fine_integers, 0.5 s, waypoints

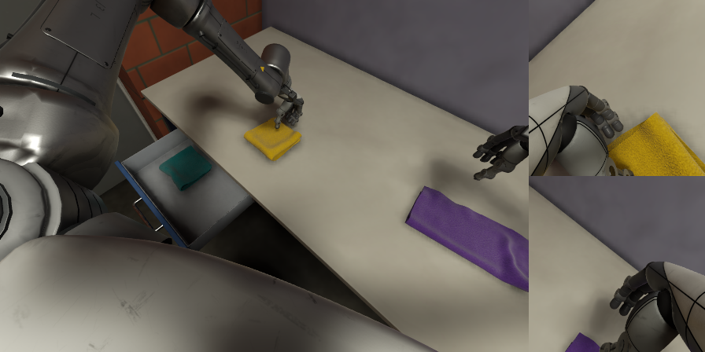R 571 -326 1016, 3 10 -99, 98 -20 1, 46, tips 14 20 134, 25 82 135, 6 82 135, -11 82 131. L 674 170 868, -24 13 -96, -84 47 28, 51, tips 13 -17 134, 25 -85 135, 7 -84 135, -11 -85 132. Base. Head 22 58. Camera 120 24 1430, 49 20 -85, 37 -93 0
57079,-32556,101623,-23856,-19471,-1360,4552,1352,1995,13430,2498,8162,13502,640,8172,13519,-1148,8233,13110,67386,16998,86818,15089,-25689,-3604,5103,1310,-1716,13397,2483,-8464,13528,684,-8415,13516,-1134,-8509,13156,0,0,0,3837,10115

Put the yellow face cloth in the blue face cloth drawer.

57078,-32554,101621,-23861,-19477,-1355,4531,1342,2056,13430,2496,8171,13501,637,8177,13515,-1146,8245,13110,66084,17666,90252,15774,-26100,-2199,5130,1351,-1685,13401,2480,-8471,13525,676,-8367,13509,-1130,-8530,13159,-2,10,-1,3833,10114
